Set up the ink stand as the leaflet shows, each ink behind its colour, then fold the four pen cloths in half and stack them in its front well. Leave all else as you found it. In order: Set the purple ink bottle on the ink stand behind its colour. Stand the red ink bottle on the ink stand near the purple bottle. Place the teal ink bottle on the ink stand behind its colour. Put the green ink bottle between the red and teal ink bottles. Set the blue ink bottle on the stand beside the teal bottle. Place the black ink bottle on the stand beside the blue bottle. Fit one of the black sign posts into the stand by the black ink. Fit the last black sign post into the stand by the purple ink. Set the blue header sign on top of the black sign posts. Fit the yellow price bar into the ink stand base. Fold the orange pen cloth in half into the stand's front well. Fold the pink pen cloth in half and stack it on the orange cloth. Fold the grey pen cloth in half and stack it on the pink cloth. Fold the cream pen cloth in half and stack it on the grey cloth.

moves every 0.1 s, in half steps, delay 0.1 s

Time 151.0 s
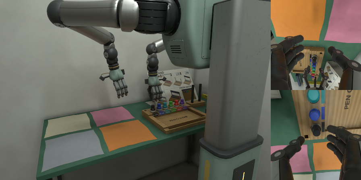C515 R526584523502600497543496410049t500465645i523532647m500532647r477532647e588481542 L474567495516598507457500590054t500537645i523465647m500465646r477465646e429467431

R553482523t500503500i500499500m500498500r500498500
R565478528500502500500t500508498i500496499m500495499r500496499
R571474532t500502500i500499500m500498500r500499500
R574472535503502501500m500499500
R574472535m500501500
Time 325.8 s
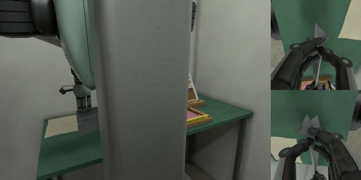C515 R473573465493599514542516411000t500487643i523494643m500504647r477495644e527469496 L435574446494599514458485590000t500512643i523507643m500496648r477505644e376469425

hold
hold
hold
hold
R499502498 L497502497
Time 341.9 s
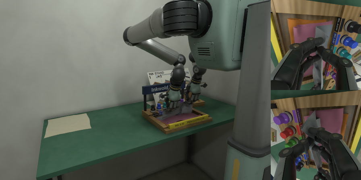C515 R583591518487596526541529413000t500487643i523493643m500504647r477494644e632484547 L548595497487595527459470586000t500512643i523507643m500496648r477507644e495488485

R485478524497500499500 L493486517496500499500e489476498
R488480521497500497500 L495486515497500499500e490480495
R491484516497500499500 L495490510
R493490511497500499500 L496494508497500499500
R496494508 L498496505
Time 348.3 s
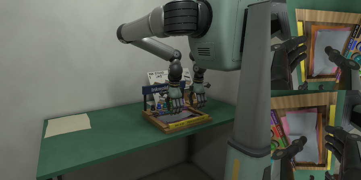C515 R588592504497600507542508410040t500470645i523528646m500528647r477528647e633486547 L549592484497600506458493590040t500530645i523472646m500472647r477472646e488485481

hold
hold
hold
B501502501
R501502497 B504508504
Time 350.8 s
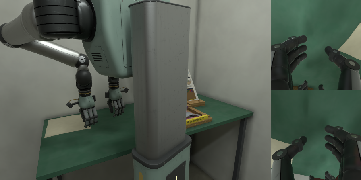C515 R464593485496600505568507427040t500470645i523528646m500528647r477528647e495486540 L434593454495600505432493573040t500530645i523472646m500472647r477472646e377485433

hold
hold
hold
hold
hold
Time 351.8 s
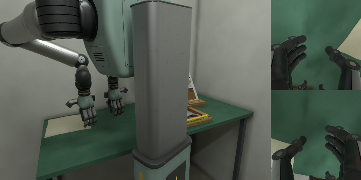C515 R463593486496600505567507426044t500469645i523530646m500530647r477530647e494486540 L432593456495600505433493574044t500532645i523470646m500470647r477470646e376485431

R454510519497508499500t500488500i500512500m500512500r500512500 L447510530497508499500t500512500i500488500m500488500r500488500
R448512521500510500500t500488500i500512500m500512500r500512500 L442512534499510498500t500512500i500489500m500489500r500489500
R446514521500510500500m500508500r500508500 L439512537499510498500
R446514521497512499500 L438512535498510501500e491490486
R446512521497512499500 L441512536498510501500e493488492
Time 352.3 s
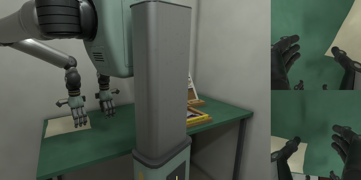C515 R449596492497600504560505420073t500455645i523545647m500545647r477545647e492487539 L416596465497600503440496580073t500546645i523455646m500455647r477455646e371484424

R445512524497510499500 L439512537499510498500t500501500e498494494
R447514523498510501500 L439512537499510498500e499494498
R445512524500510500500 L436512536498510501500
R446512521500510500500 L441512536498510501500
R446514521497510499500 L440512534499510498500
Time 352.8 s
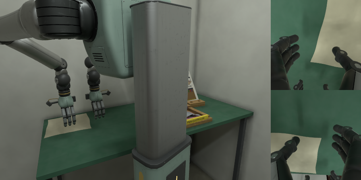C515 R433599499499600502552502414075t500453645i523546646m500546647r477546647e486489535 L398599476498600502448498585075t500547645i523454646m500454647r477454646e371482423

R445514524497512499500e468506475 L439512537499510498500
R445512524500512500500 L439514537498510501500
R447514523500510500500 L441514536498510501500
R449520523498510501500 L440516534499510498500
R453526523498506501500 L442522534500508500500
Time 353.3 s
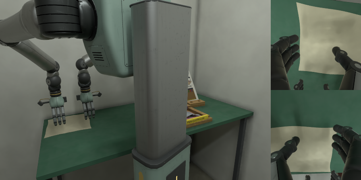C515 R418603506500600500542500409075t500453645i523546646m500546647r477546647e477492528 L381602486500600500456500590075t500547645i523454646m500454647r477454646e373483428

R457532522500504500500 L446532532498508501500
R464532519500504500500 L456534526e525546529
R473528514 L467530520500502500500
R481520511500502500500 L477522513500502500500
R489512506 L486514509
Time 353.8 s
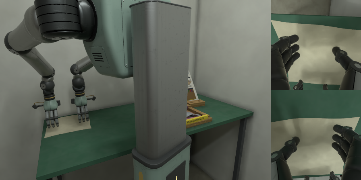C515 R408610511501600499539499408075t500453645i523546646m500546647r477546647e470499519 L368610493501600499461502592075t500547645i523454646m500454647r477454646e379493434

R495506504 L494508502
hold
L500500500
hold
hold
R502502499 L504502499
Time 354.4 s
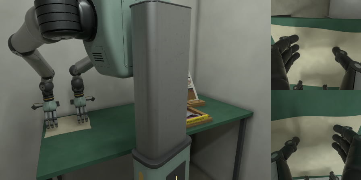C515 R406611512501600499538499408075t500453645i523546646m500546647r477546647e468500517 L367612494501600499462501592075t500547645i523454646m500454647r477454646e381495436

R503510497 L504510499
R503516497 L503518497
R501518497 L503518497
R501516497 L502516499
R504512499 L502512499
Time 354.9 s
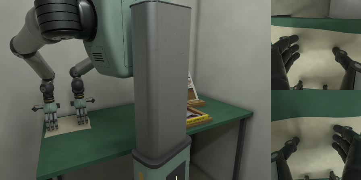C515 R406615511501600499538499408075t500453645i523546646m500546647r477546647e468502516 L367615494501600499462501592075t500547645i523454646m500454647r477454646e382497437

R503508501 L502508499
R502508499 L502506499
Rt500499500 L502508499
Rt500498500
hold
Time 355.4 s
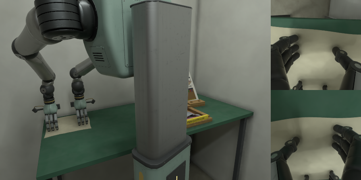C515 R406615511500600499538499408074t500453645i523546646m500546647r477546647e468503515 L367616494501600499462501592075t500547645i523454646m500454646r477454646e383498437

R504506499 Lt500501500
Rt500498500m500501500
Rt500498500
Rr500501500
Lr500500501
Rt500498500 Li500500501
Rt500501500i500498500m500499500r500499500 Lt500499500i500502500m500502500r500502500
Rt500505500i500495500m500495500r500495500 Lt500495500i500506500m500506500r500506500
Rt500508500i500491500m500491500r500492500 L504506499t500491500i500509500m500509500r500509500
Rt500512500i500489500m500488500r500488500 Lt500488500i500512500m500512500r500512500
R503506501t500512500i500488500m500488500r500488500 Lt500488500i500512500m500512500r500512500
Rt500512500i500488500m500488500r500488500 Lt500488500i500512500m500512500r500512500
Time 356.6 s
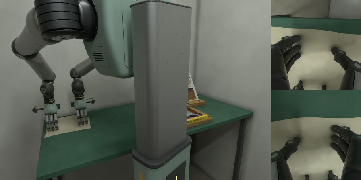C515 R406615511500600499538499408066t500456645i523539647m500540647r477541647e468503515 L367616494501600499462501592066t500543645i523460647m500460646r477458647e383498437

Rt500512500i500488500m500488500r500488500 L501506497t500488500i500512500m500512500r500512500
R504506499t500512500i500489500m500488500r500488500 L501504497t500488500i500512500m500512500r500512500
Rt500512500i500495500m500493500r500489500 Lt500488500i500505500m500505500r500512500
R504506499t500511500i500496500m500494500r500494500 L501506497t500494500i500505500m500505500r500505500
Rt500506499r500495499 Lt500494500i500503500m500503500r500506500
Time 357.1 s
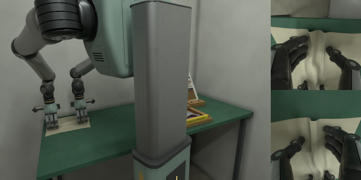C515 R406615512500600499538499408042t500467646i523524647m500526647r477527647e468503515 L367616494501600499462501592038t500531645i523475647m500475647r477472647e383498437

Rt500507499 Lt500498500i500501500m500501500r500501500
Rt500505498m500498499r500497499 Lt500493498i500502499m500502499r500504499
Rt500509498i500497499m500496499r500496499 Lt500489497i500504499m500504499r500507498
Rt500513496i500494498m500494498r500494498 Lt500486496i500506499m500506499r500509498
L502504499i500505499m500505499
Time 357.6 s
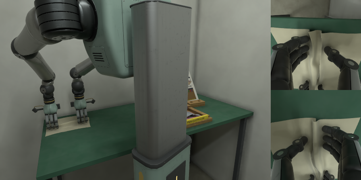C515 R406615512500600499538499408032t500473645i523522646m500523646r477522646e468503515 L367616494501600499462501592030t500526645i523478646m500478646r477474647e383498437

Rt500509497i500495499m500494499r500495499 Lt500492498i500505499m500505499r500508499
R503504501t500505499 L502504499i500504499
Rt500500501r500499501 L502504499t500499501i500503500m500502500
R503506501t500498502i500500501m500497500 Lt500502502r500501501
Rt500496502 L500506500t500503502m500499501
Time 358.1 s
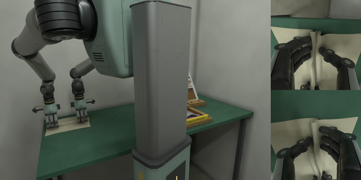C515 R407616511501600499538498408016t500485642i523515645m500519645r477516645e468503515 L367616494501600499461501592013t500515642i523483645m500484645r477482645e383498437

Rm500498501r500501501 Lt500503502
Rt500497501i500501501 Li500501501
Rm500499501 Lt500503501
Lm500500501
Rt500498501
L501506502
Rt500498501
hold
R501506502
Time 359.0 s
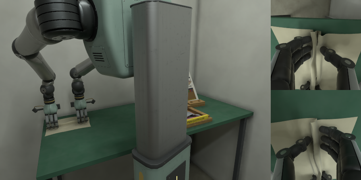C515 R406615511501600499538498408020t500481644i523516646m500518646r477516646e468503515 L367616494501600498461502592017t500518644i523483646m500483646r477482646e384498438

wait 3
L502504499
hold
L501506502
hold
R503506501t500498501
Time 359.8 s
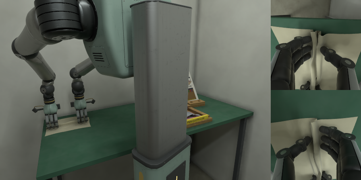C515 R406615511501600499538498408020t500481644i523516646m500518646r477516646e468503515 L367616494501600498461502592017t500519644i523483647m500483646r477482646e383498437

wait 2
R501496502 L501496502
R499488504t500495501i500504501m500502501r500504501 L499488504t500504501i500498500m500497500r500497500
R498488507t500492501i500509501m500508501r500509501 L498488505t500509501i500492500m500491500r500492501e499498496
R498492507t500490500i500513500m500511500r500512500 L500492506t500511501i500488500m500488500r500489501e504508501
R498498507t500491500m500510500r500510500 L499498504t500510500i500489500m500489500r500491500
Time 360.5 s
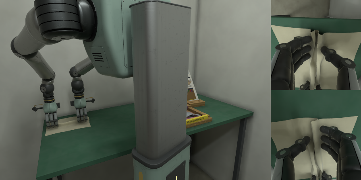C515 R406614512501600499538499408025t500478645i523519647m500520647r477519647e468502516 L366614495501600499462501592022t500521645i523481647m500481647r477480646e383498437

R498502507t500493500 L498502507t500507500i500493500
Rt500497500i500503500 L499504504m500497500
hold
Lr500499500
L501500497
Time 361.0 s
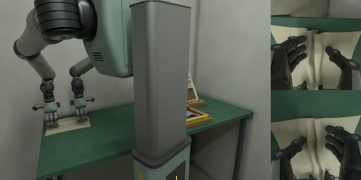C515 R405613514501600499538499408043t500469645i523529646m500529647r477529647e467502515 L366614497501600499462501592042t500531645i523471647m500471647r477471646e384499438

R502502499
hold
R502504499 L502504499
R501506497 L502508499
R501508497 L501510497
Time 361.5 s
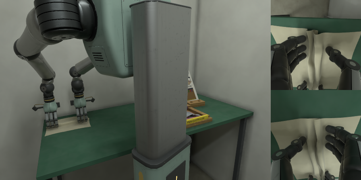C515 R405614514501600499538499408043t500469645i523529646m500529647r477529647e467502515 L366615497501600499462501592043t500531645i523470647m500471647r477471646e385499438

R502510499 L501508497
R502508499 L502508499
R501506497 L502506499
R501506497 L503506497
hold
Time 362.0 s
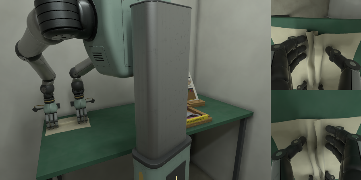C515 R405615514501600499538499408043t500469645i523529646m500529647r477529647e467503514 L366616496501600499461501592042t500531645i523470647m500471647r477471646e385501439

L502506499
hold
R502506499
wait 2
Rt500503500i500497500m500496500r500497500 Lt500497500i500504500m500503500r500503500
Rt500505500i500495500m500495500r500495500 Lt500496500i500505500m500505500r500505500
hold
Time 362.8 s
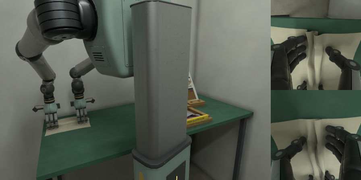C515 R405615514501600499539499408043t500469645i523529646m500530647r477529647e467503514 L366616497500600499461501592042t500531645i523470647m500471647r477471646e386501439

Ri500495500m500494500r500495500 Lt500495500i500505500m500505500r500505500
Rt500505500i500495500m500499500r500495500 L503506497i500505500m500505500r500505500
Rt500505500i500495500r500495500 Lt500495500i500505500m500505500r500505500
Rt500505500i500495500r500495500 Lt500499500i500505500m500506500r500505500
R503506497t500505500i500495500r500495500 Li500505500r500505500
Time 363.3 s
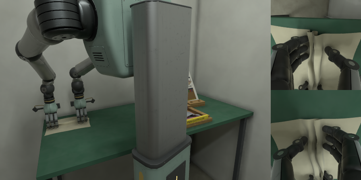C515 R405615514501600499538499408039t500473645i523522647m500530647r477522647e467503514 L366616497500600499461501592036t500529645i523477647m500475647r477478646e386501439

Rt500505500i500495500r500495500 Li500505500m500506500r500505500
Rt500506500i500495500r500495500 Li500506500m500506499r500505500
R503506497i500495500r500495500 Li500506500m500503499r500505500
Rt500507500i500495500r500495500 L502506499i500506500m500501499r500505500
Rt500507499i500494500r500495500 Li500506500r500505500
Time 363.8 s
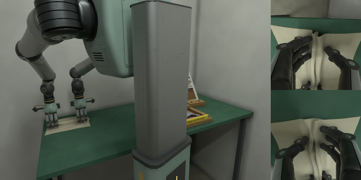C515 R405615514500600500538499408036t500475646i523517647m500529647r477515647e467503514 L366616497501600499461501592033t500529645i523484647m500479647r477484647e386501439

Rt500507499i500494500r500495500 Li500507499m500499500r500505500
R503506497t500507499i500494500r500495500 Li500502499r500505500
Rt500506500i500494500r500495500 Lr500505500
Rt500506500i500497500r500495500 L502504499r500505500
Rt500505500i500499500r500495500 Lr500506500
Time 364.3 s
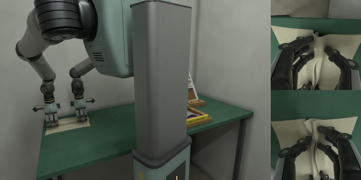C515 R405615514501600499538499408028t500483645i523512647m500529647r477508647e467503514 L366616496500600499461501592033t500529645i523486647m500478646r477490647e386501439

Rt500506500i500499499r500494500 L502506499r500506499
Rt500506500r500494500 Lt500497500i500502500m500501500r500503499
Rt500506499 Lt500491498i500505499m500504499r500505498
Rt500506499r500499499 L501506502t500485495i500508497m500507498r500508496
Rt500506500r500499499 Lt500484495i500508497m500508498r500508496
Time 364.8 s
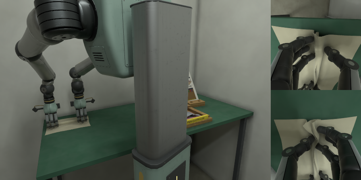C515 R406615513501600499539498408022t500490645i523511647m500529647r477503648e467503514 L366616496501600499462501592030t500527645i523488646m500479646r477494647e386501439

Rt500505500 Lt500487496i500506498m500507498r500507497
Rt500505500 L502502499i500505499m500506499r500505499
Rt500503498i500498499m500497499r500497499 L500504500t500495500r500504500
Rt500508496i500494499m500494499r500494498 L502504499t500496500i500504500m500504500r500504500
Rt500513493i500491497m500491498r500491496 L502504499m500504500
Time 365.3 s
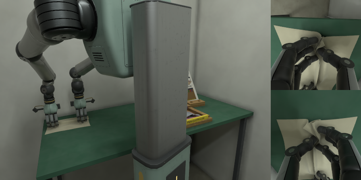C515 R405615514501600499538499408016t500495645i523512647m500528647r477503647e467503514 L366617496501600499461501592006t500512640i523496644m500488644r477502644e386501439

Rt500514492i500491497m500492498r500491496 L500506500t500496499i500504500m500505500r500504499
L500506500t500496499r500504499
Rt500511494m500496499 Lt500495498i500504499m500505499
R504508501i500495498 Lm500506499
L500506500i500503499
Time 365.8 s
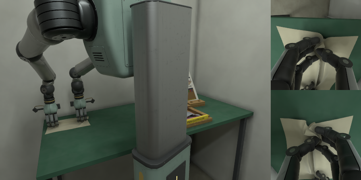C515 R405615514500600499539499408003t500500642i523506645m500520645r477502646e467503514 L366616496501600499462502592003t500510641i523500644m500490645r477504644e386501439

Lt500495498
L500504500
Li500502500
hold
R504506501 L500506500
hold
Lt500494498
hold
L500504500m500506499
R504508501 Li500502499
L500506500
hold
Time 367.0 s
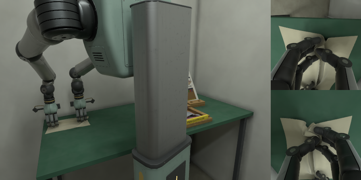C515 R405615514500600499539499408003t500500642i523504644m500520645r477502646e467503514 L366616496501600499462502592002t500510642i523503644m500490645r477504645e386501439

R504506501
L500504500
hold
R504508501 L500506500
hold
R506506500
hold
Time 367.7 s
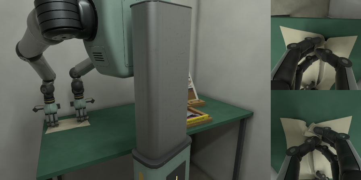C515 R405615514500600499539499408002t500500642i523504644m500520645r477502646e467503514 L366616496501600499462501592001t500510642i523503644m500490645r477504645e386501439

L500504500
hold
Lm500506498
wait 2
R504500501 L500496500
R504490501 L501486502
R504478499r500492497 L500472500501498502500m500506498
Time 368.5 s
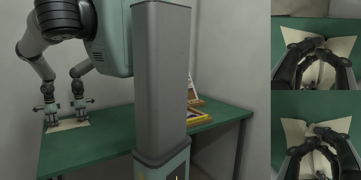C515 R405615514500600499539499408002t500501642i523504644m500520645r477501646e467503514 L366616496501600499462501592001t500510642i523503644m500491645r477504645e385501439

R504466499503498501500i500498500 L501460497
R504458499 L505452496503496501500
R504454499502498499500r500493497 L505448496t500494497
R504452499503498501500 L506444494503498501500
R506452498503498501500t500507496m500496499 L506444494505498502500i500501500
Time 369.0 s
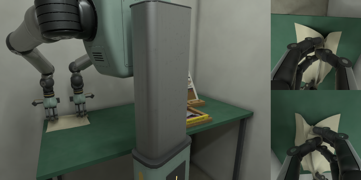C515 R405605513500600500540500408000t500503641i523502644m500521645r477499646e469496519 L367605496500600500460500592001t500510642i523504643m500491645r477504645e380492435

R508452497503498501500r500493497 L508446493
R509452497503498501500 L510446492503498501500
R509454495503498501500i500499499 L514448491504496501500
R511454496504498501500 L519452489504496501500
R519456493504498501500 L530462483503496503500
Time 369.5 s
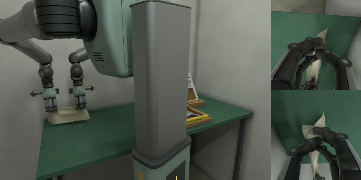C515 R407592513498600503542503409000t500503641i523502644m500521645r477498646e472487524 L369590495498600504458496591000t500509642i523505643m500491645r477504645e373482427

R528462488503496501500i500499500 L541472477503494501500
R535472485503494501500 L546482473503494501500
R543482483503494501500 L548486474503494501500t500494498
R544486482503494501500e525482521 L550488474503494501500
R546488481503494501500e524482519 L549488472503494501500e492488484
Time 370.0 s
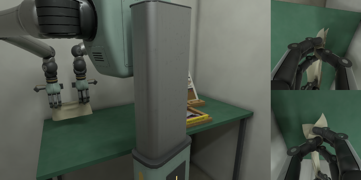C515 R414582510497600506546507411000t500503641i523502644m500521645r477496645e478481530 L379582489496600507453492588000t500509641i523505643m500491645r477504645e369477420

R546488481503494501500 L549488472503494501500
R546488479503494501500 L550488474503492501500t500493497i500501500
R546490481503494501500 L550492474503492501500
R546488481503492501500 L547490472503494501500
R546488479503492501500 L547492472503494501500
